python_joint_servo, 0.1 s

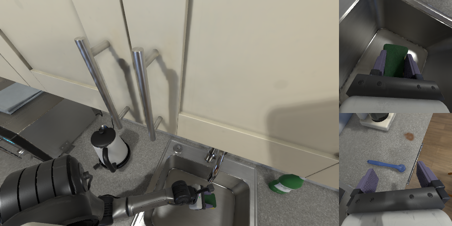R joints 3 63 -30 126 1 -71 -102, 447 -398 1110, 73 -30 -61, -38 -93 0, 94. L joints -11 6 -16 104 -159 43 -24, 426 95 935, 65 -43 -63, -55 -84 0, 43. Torso joints 579. Base. Head 60 49. Camera 199 68 1726, 33 57 -75, 87 -50 0
right.servo_j([0.047, 1.092, -0.527, 2.204, 0.022, -1.231, -1.773])
right.gripper.move(0.094)
left.servo_j([-0.185, 0.098, -0.280, 1.809, -2.776, 0.759, -0.420])
left.gripper.move(0.043)
torso.move(0.579)
base.move(0.000, 0.000, 0.000)
head.move(1.049, 0.849)

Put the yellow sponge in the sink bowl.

right.servo_j([0.046, 1.093, -0.526, 2.204, 0.023, -1.230, -1.773])
left.servo_j([-0.081, 0.151, -0.312, 1.607, -2.655, 0.670, -0.489])
left.gripper.move(0.040)
head.move(1.048, 0.849)
